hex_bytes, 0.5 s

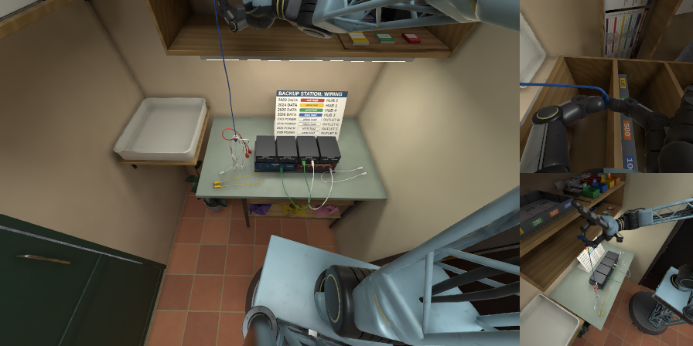R -104 127 634, -83 1 56, -1 -100 0, 3, tips 0 -16 158, 30 126 156, 0 11 159, -30 125 157. Base. Camera 896, 0 83 55, 100 0 0

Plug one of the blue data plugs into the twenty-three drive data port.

800800800800800800FFF800800800800800800800800800800800800800800800
